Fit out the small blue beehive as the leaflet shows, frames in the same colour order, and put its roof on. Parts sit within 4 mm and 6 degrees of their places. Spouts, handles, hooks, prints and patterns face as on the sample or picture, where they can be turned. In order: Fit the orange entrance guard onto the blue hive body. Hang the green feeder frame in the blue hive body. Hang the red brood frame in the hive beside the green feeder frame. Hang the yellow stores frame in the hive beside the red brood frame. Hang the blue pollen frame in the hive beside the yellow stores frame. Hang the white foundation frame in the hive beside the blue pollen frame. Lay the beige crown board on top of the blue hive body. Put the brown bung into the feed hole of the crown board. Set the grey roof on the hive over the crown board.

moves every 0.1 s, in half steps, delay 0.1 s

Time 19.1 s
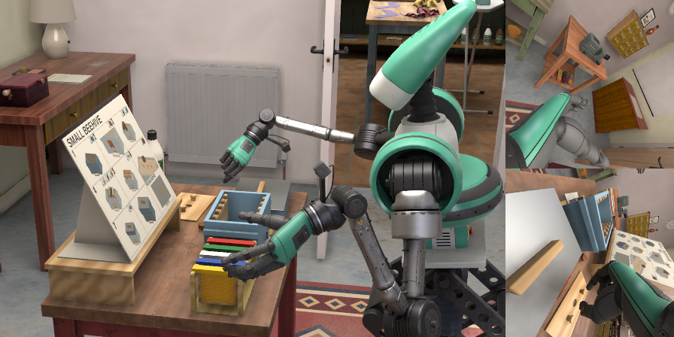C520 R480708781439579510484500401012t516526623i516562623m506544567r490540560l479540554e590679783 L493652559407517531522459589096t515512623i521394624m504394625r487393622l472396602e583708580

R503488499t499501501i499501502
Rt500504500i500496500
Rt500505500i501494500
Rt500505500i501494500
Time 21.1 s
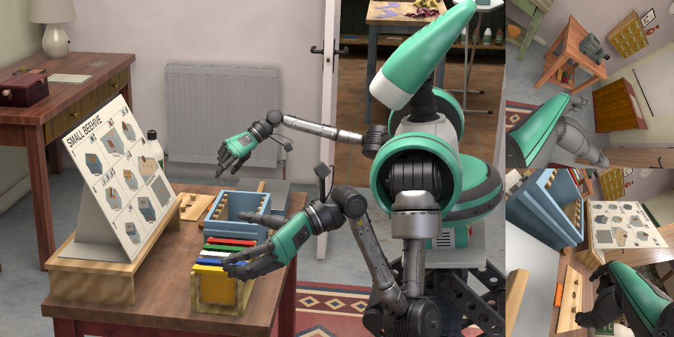C520 R479705780450585515442480421044t515506625i515587626m506544574r490540566l479539559e596681784 L492652559407517531522459589096t515512623i521394624m504394625r487393622l472396602e583708580

R494502498483534496500
R496502500483534496500
R497500498482534498500
R496500500482534498500
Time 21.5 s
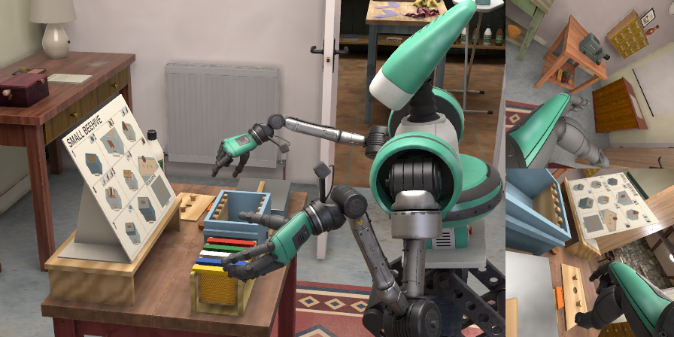C520 R478705780458589516423474442044t515506625i515587626m506544574r490540566l479539559e598682784 L492652559407517531522459589096t515512623i521394624m504394625r487393622l472396602e583708580

R496502500483534496500
R496502500483534496500
R496502500483536496500
R496502500483536496500
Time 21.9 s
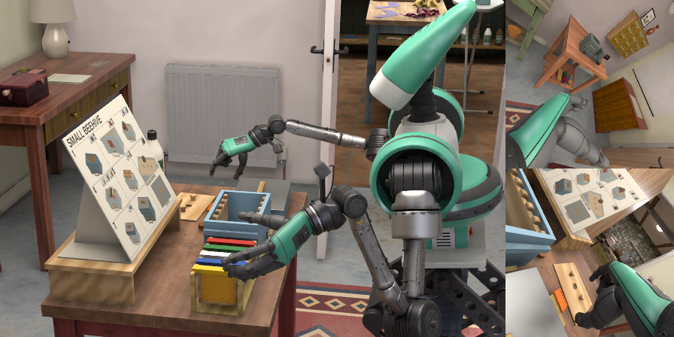C520 R478706780465593513409470470044t515506625i515587626m506544574r490540566l479539559e598684783 L493652559407517531522459589096t515512623i521394624m504394625r487393622l472396602e583708580

R496502500485536497500
R496502500485536497500
R497502498485536497500
R497504498487536499500
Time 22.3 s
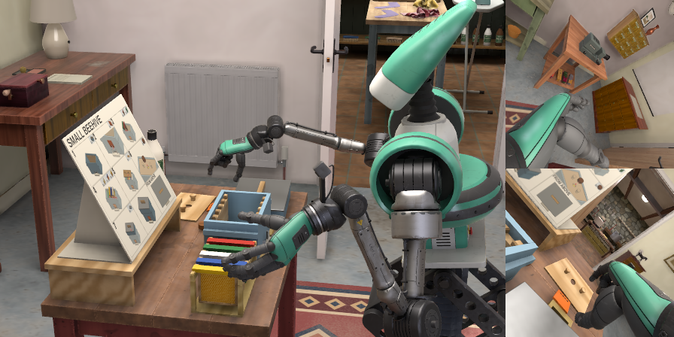C520 R477707780470595511405470496044t515506625i515587626m506544574r490540566l479539559e597687780 L493652559407517531522459589096t515512623i521394624m504394625r487393622l472396602e583708580

R496504500487536499500
R496502500488536500500
R496502500489538498500
R497504498489538498500
